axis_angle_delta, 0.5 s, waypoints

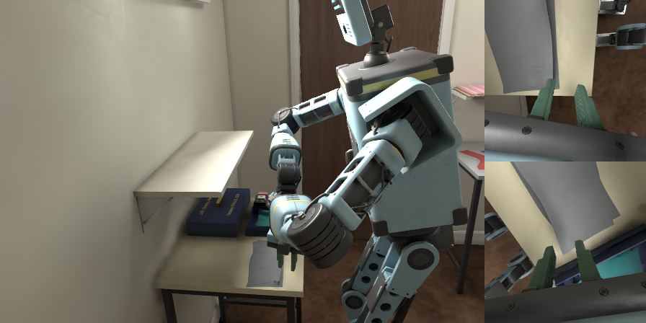R 325 -18 70, 12 10 -99, 96 -27 9, 29. L 298 185 66, 5 -11 -99, -97 24 -7, 29. Base. Camera 230 1091 751, 18 -92 -35, -98 -17 -8

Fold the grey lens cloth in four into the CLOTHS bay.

right position: 2.0 1.2 0.2; rotation: -0.03 0.15 -0.99 17.2; gripper: 3.4
left position: -0.5 -1.1 0.3; rotation: 0.34 -0.04 -0.94 17.5; gripper: 3.3
base: 0.0 0.0 0.0
